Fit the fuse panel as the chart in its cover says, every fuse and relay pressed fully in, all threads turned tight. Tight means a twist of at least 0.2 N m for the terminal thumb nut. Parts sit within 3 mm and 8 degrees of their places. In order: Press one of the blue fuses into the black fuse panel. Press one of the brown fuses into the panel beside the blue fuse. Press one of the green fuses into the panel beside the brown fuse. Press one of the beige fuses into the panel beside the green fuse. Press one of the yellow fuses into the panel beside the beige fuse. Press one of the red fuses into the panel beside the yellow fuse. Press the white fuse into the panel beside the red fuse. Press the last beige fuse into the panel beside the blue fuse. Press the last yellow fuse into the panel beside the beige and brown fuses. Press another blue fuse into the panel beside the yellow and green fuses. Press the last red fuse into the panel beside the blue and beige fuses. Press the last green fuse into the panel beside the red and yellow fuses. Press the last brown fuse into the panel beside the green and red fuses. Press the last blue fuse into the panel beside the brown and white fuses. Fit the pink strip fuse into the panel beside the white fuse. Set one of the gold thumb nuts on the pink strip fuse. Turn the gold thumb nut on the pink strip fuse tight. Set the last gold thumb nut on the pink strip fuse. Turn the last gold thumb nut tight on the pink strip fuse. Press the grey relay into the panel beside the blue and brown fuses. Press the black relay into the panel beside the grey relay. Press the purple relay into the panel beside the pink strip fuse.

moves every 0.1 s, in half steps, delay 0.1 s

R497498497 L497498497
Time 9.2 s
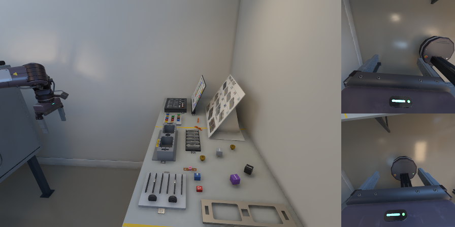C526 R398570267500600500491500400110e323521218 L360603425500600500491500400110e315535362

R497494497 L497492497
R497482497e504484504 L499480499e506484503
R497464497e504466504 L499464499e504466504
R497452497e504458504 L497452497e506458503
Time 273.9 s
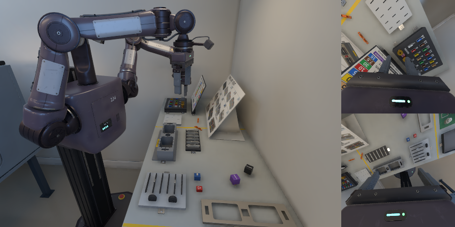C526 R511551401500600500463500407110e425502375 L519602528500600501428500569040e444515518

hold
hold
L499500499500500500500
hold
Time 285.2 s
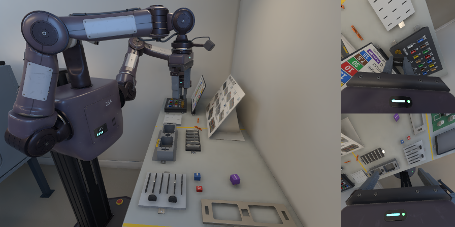C526 R509551389500600500462500407110e423502364 L520610537499600500431499573026e450520511

L505498591500582500500
L505504588499580499500
L504528572500566497500
L501552552501548499500
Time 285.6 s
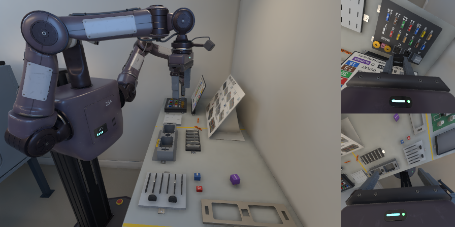C526 R509551389500600500462500407110e422502364 L522611559500600500492500600026e463522509

L498556527501528499500
L499544507
L497522497
hold
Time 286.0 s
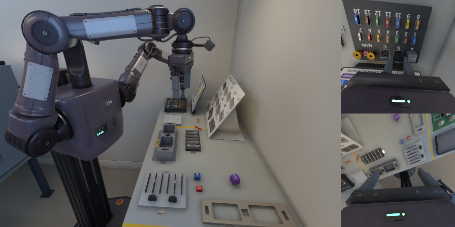C526 R509551389500600500462500407110e422502364 L523621565500600500509500600026e465527511

hold
hold
hold
L497506500
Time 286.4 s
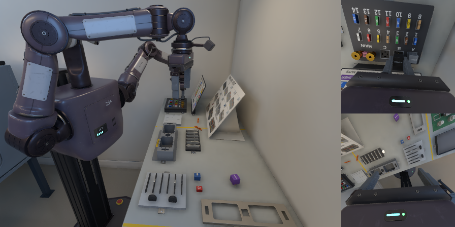C526 R509551389500600500462500407110e422502364 L523622564500600500509500600026e465527512

L500512500
L500510500
L499504499
L496502499
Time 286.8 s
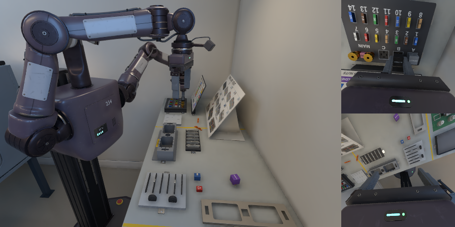C526 R509551389500600500462500407110e422502364 L523624565500600500509500600026e466528512

L496502499
R496498499 L499502499
L500500497
L500500500
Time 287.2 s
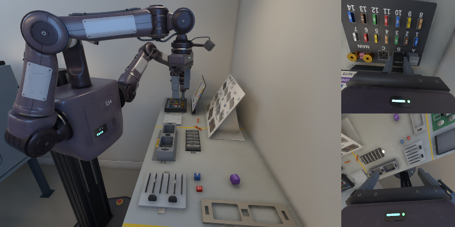C526 R509551389500600500462500407110e422502364 L523625565500600500509500600026e466529513

L499500501
L496500501
L493502501
L493502499
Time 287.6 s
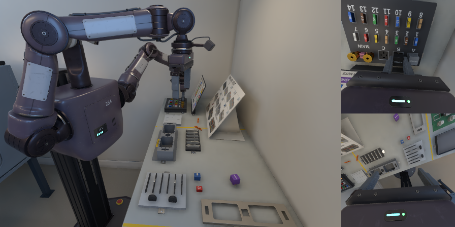C526 R509551389500600500462500407110e423502364 L523625565500600500509500600026e466529513

L493502496
L497500494
L500500494
L501500496
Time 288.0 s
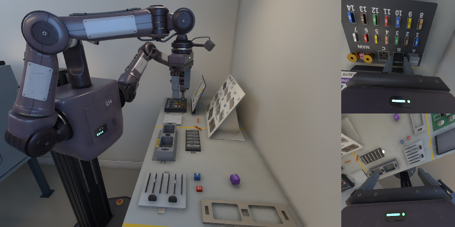C526 R509551389500600500462500407110e423502364 L523625565500600501509499600026e465528513

L501502499
L500508500
L497516500
L497516500
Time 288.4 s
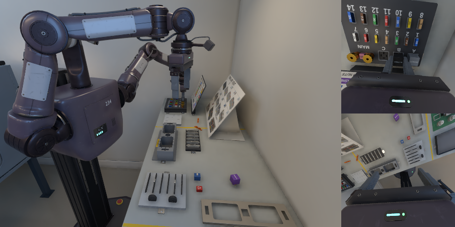C526 R509551389500600500462500407110e423502364 L523625565500600500509500600026e466529513

hold
hold
L499520499
L499530499
L499538499
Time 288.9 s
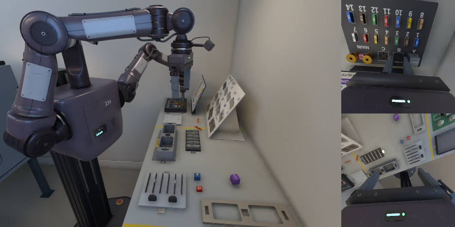C526 R509551389500600500462500407110e423502364 L523626565500600500509499600026e466530513

L499544499
L499546499
hold
hold
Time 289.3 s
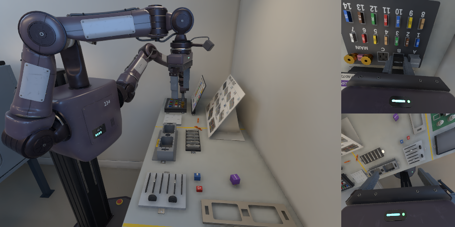C526 R508551388500600500462500407110e423502364 L523627565501600501509499600026e467531514

L497518500499500501500
L497504500500500500510
L497500500500500500507
hold
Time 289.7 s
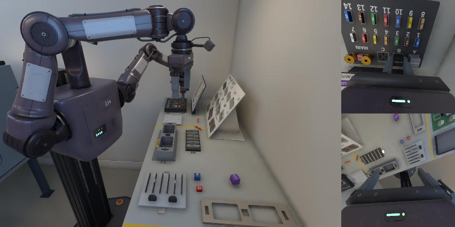C526 R509551389500600500462500407110e423503364 L523627565500600501509499600026e466530513

hold
L496494496
hold
hold
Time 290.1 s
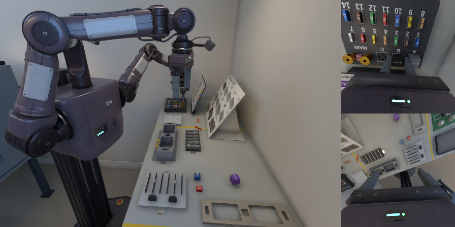C526 R509551389500600500462500407110e422502364 L523628565500600501509499600033e466530513

hold
hold
hold
hold
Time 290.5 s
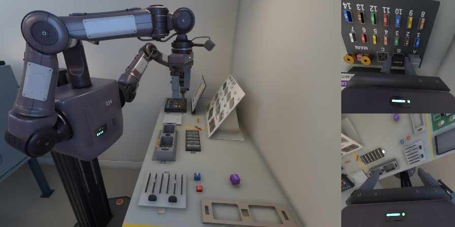C526 R509551389500600500462500407110e422502364 L523628565500600501509499600033e466529513

L497480497
L497464494
L496452479500504500500
L493448459500510500503
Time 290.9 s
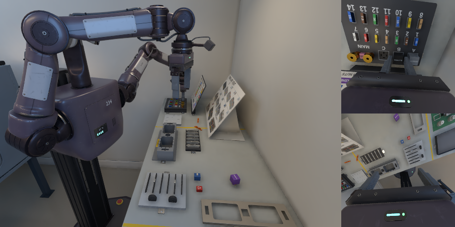C526 R509551389500600500462500407110e422502364 L523624564500600501509499600033e465527512

L492462432500516500500
L490482411500522500504
L491492402499524499500e465474487
L491494402499524499505e460490505
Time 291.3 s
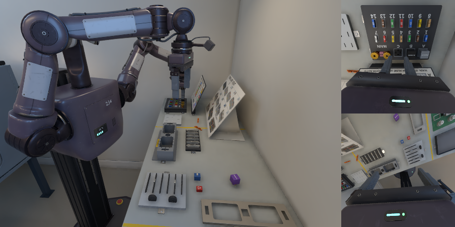C526 R509551389500600500462500407110e422502364 L522616551500600501520499598033e459519507

L489494404499524501500e460506520
L491492405499522501500e467516527
L491492408499522501500e473522527
L492494415500520500500e481526527
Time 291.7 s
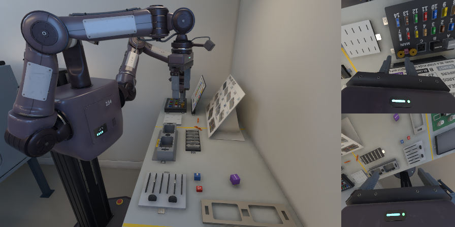C526 R509551389500600500462500407110e423502364 L520615530501600501537499593038e449518509

L492494435500516500500e491526525
L495496458499510501503e498522521
L496498479499506501500e504514513
hold
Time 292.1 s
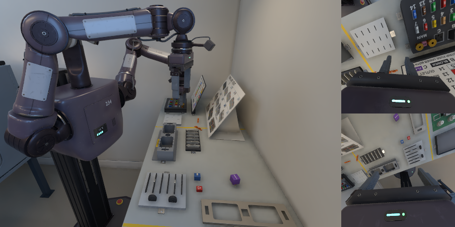C526 R509551389500600500462500407110e423502364 L519614515500600501549499587038e445523515

L497498497
hold
hold
hold
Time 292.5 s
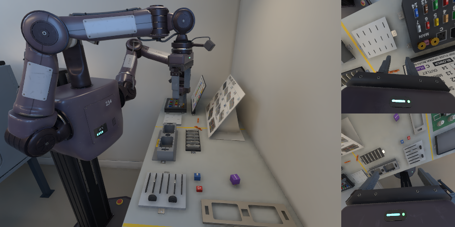C526 R509551389500600500462500407110e423502364 L519614514500600501550500587041e446524515

hold
B501498497
B502494488
B504488474
B506482461
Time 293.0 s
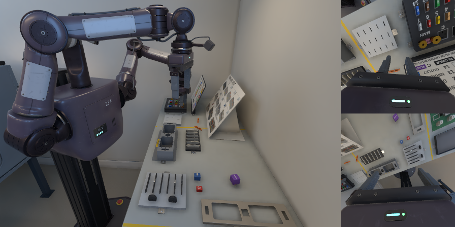C526 R509551387500600499461499408110e422502363 L521614512500600500551500586041e447524513

B508476449
B509472440
B510469433
B510467429
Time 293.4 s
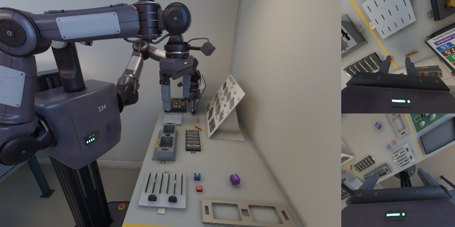C526 R503551360500600500448500415110e413502349 L533614482500600500563500578041e461524495

B510466426
B510466427
B510467430
B509470436
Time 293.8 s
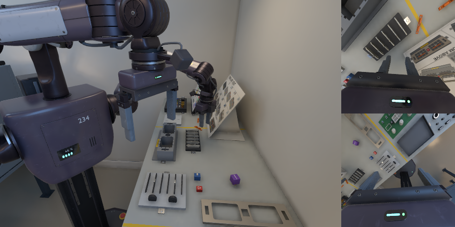C526 R487551324500600500430500429110e397502333 L543614436500600501579500562041e475524464

B508474444
L499500504 B507479454
B505485467
B503491480
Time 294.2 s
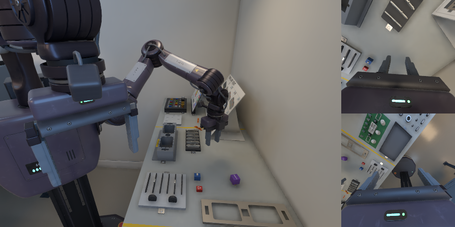C526 R468551298500600500419500442110e382502323 L544614398500600501588499547041e482524438

B501497492
hold
hold
hold
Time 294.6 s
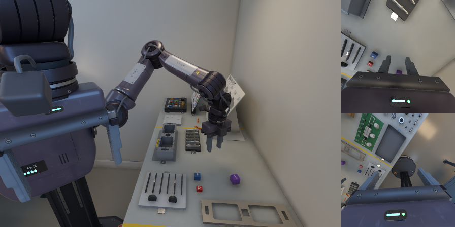C526 R464551294500600500417500445110e379502321 L543614392500600500590500544041e483524433

hold
hold
hold
hold
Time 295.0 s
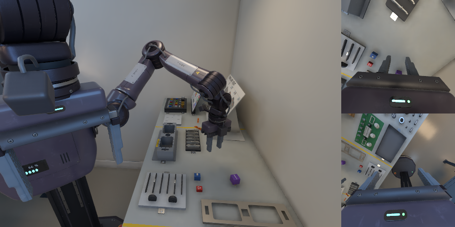C526 R464551293500600500417500445110e379502321 L543614391500600501590500544041e483524433

L500498500
L506500489500504500500
L511502475500508500500
L523506455500514500500
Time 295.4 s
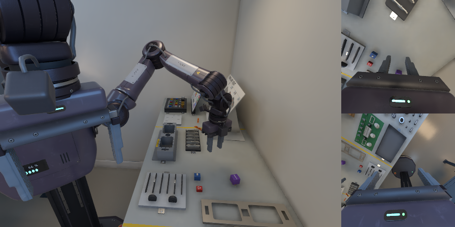C526 R464551293500600500417500445110e379502321 L544614390500600500590500543041e484524432

L534506441500518500500
L540508432500520500500
L544510428499522499500
L540514432499522499500
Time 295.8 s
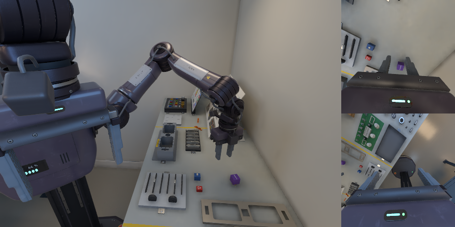C526 R464551293500600500417500445110e379502321 L553616376500600501596500529041e496525419

L533518442499518499500
L520524466499510499500
L506526489499504499500
L499514499
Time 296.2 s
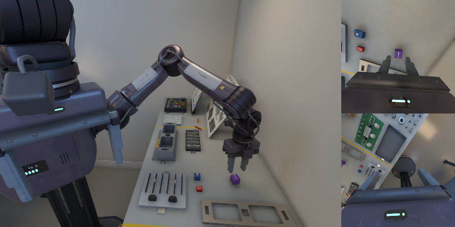C526 R464551293500600500417500445110e378502321 L559621366500600501598500519041e501527410

hold
L496498501
hold
hold
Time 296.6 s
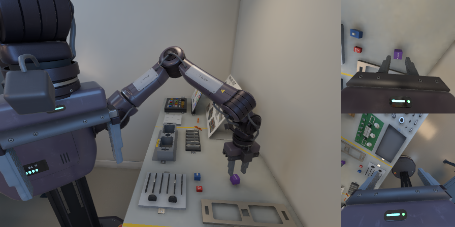C526 R464551293500600500417500445110e378502321 L559623366500600500598500518041e502528411

hold
L497516503
L496534504
L497540503500502500500
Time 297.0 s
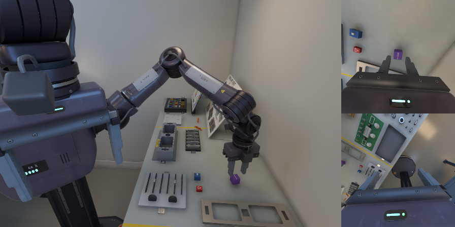C526 R464551293500600500417500445110e379502321 L559624366500600500598500518041e502529411

L497536500
L497522500500500500500
hold
R494498500
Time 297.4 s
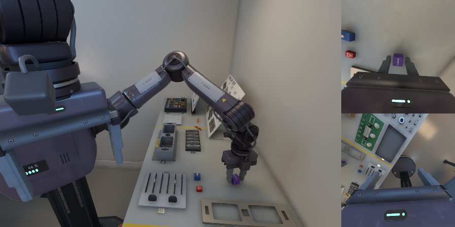C526 R464551293500600500417500445110e378502321 L559632366500600500598500518041e504532411

L496496501
L496496501500500500460
hold
hold
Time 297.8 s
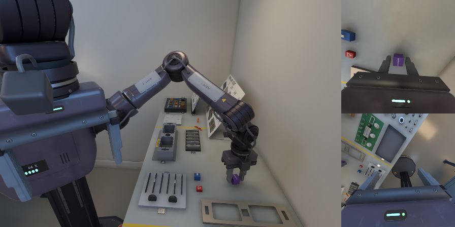C526 R464551293500600500417500445110e378502321 L559632366500600500598500518041e504532411

hold
hold
hold
L497496500
L497484500
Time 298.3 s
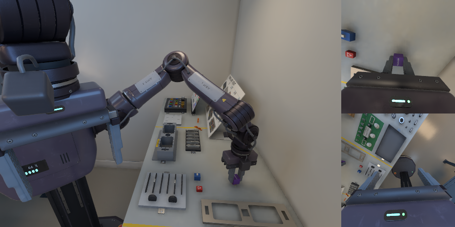C526 R464551293500600500417500445110e378502321 L559632366500600500598500518026e504532411

L499466501
L497444503
L494426503500498500500
L490418513500484500500
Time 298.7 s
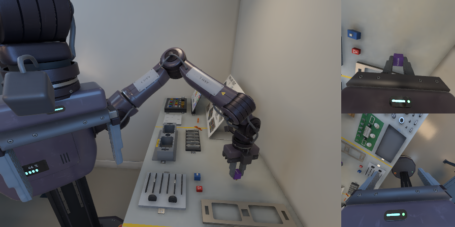C526 R464551293500600500417500445110e378502321 L559623366500600500598500518026e502529411

L483422525500468500500
L476446538500450500500
L470474547501436501500e479498538
L469492551501434501500e479500538
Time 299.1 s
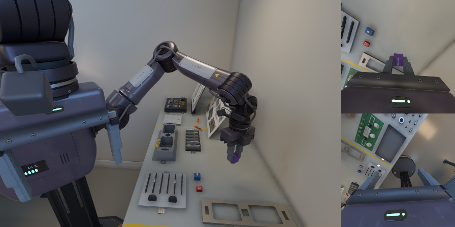C526 R464551293500600500417500445110e378502321 L555610372500600499589500546026e496524416

L472498545500440500500e480502537
L477498534500454500500e482498524
L483498523500470500500e484490507
L490498510500484500500e492492497
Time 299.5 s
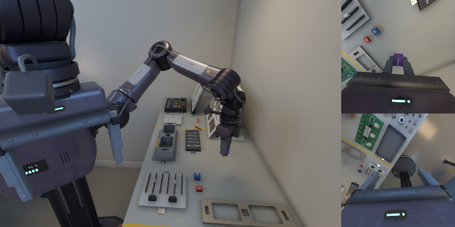C526 R464551293500600500417500445110e379502321 L551609381500600499564501577026e491524425

L494498503e501498496
hold
hold
hold
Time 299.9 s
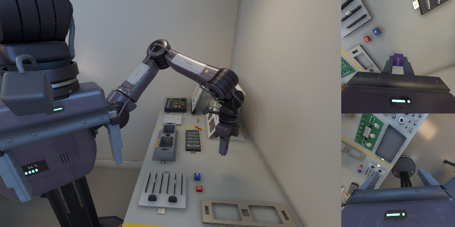C526 R464551293500600500417500445110e379502321 L550610381500600499560501580026e489522425

L497498500 B499502507
B496506519
L497498503500500500500 B494510534
B491513546
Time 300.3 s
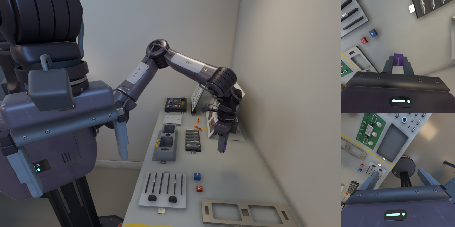C526 R468551297500600500419500442110e380502322 L550609389500600500557500582026e488523429

L500500506 B489516556
B487519564
B486520570
B485521573
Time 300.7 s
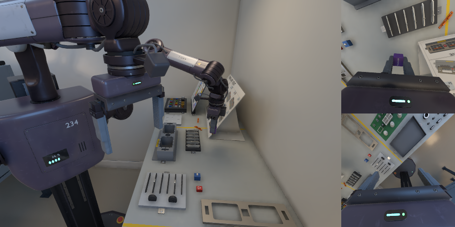C526 R483551322500600500430500428110e392502329 L548610427500600499542501591026e481523452

B486521574
B486520572
B487518567
B488517559
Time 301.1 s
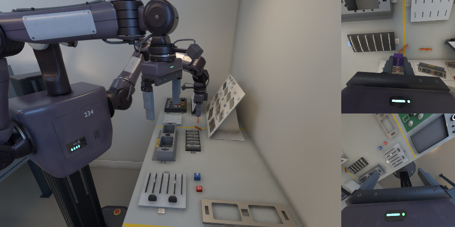C526 R496551355499600500448500415110e405502342 L536610471500600499521501598026e464523481

B490514549
B493511538
B496507525
B498503511
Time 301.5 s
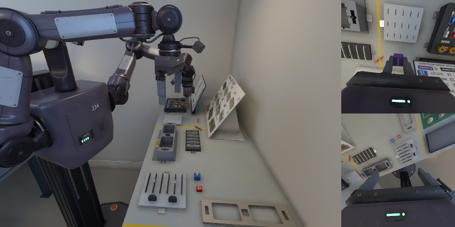C526 R499551377500600500461499408110e412502352 L523610498500600499507501600026e449522499

hold
hold
hold
hold
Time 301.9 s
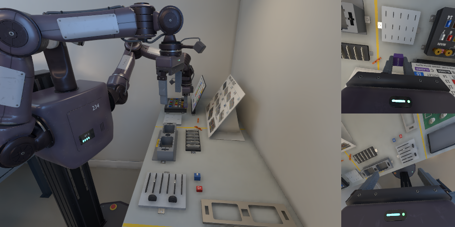C526 R500551377500600500461500408110e413502353 L522609498500600500506500600026e448522501

hold
hold
hold
hold
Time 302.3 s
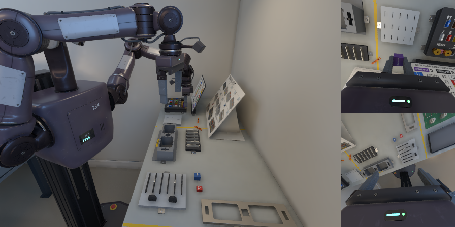C526 R500551378500600500461500408110e413502353 L522610499500600499506501600026e447523501

L497498517500486500500
L497498540500468500500
L498498564500448500500
L497498582501432499500e510508504
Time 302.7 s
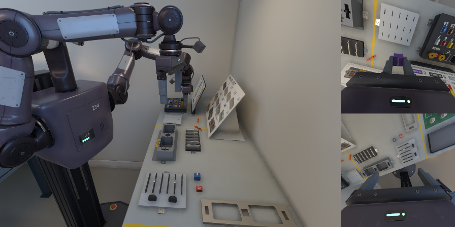C526 R500551378500600500461500408110e413502353 L522610507500600499483501599026e448524502

L497498593501422499500e514504500
L498496598501420499500e523510500
L498498598501418501500e531512497
L497498599501418501500e538518499
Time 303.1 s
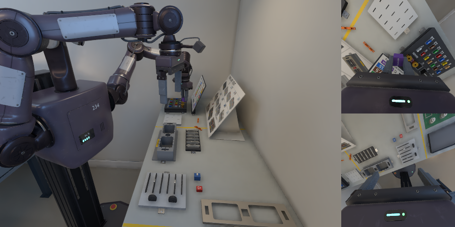C526 R500551378500600500461500408110e413502353 L522610526500600499435501576026e449525503

L497498599501418499500e545520497
L497502596501420499500e551530497
L497526579503434500500e548544509
L497552557503452500500
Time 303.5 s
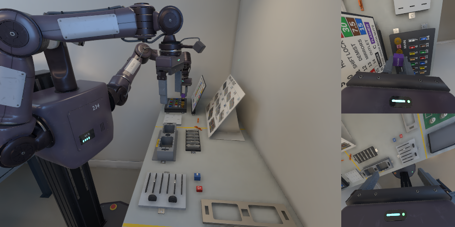C526 R500551378500600500461500408110e413502353 L522611547500600500403500526026e458529502

L498556530500474500500
L497544508
L497522497
hold
